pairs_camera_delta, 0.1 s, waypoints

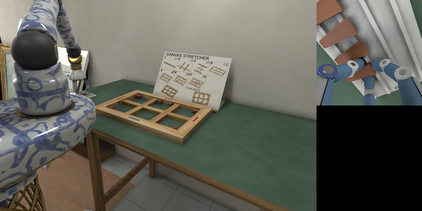R -467 -68 1123, -1 93 36, 3 -36 93, 18, tips 0 -18 147, 11 7 148, -17 10 148. Base. Camera 404, 3 -92 -38

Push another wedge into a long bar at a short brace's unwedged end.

position x=+0 y=+0 z=+0 grip=-17 thumb thumb_x=+0 thumb_y=+3 thumb_z=-1 index index_x=-12 index_y=-7 index_z=-6 middle middle_x=+14 middle_y=-9 middle_z=-7 | base forward=+0 left=+0 turn_left=+0.1
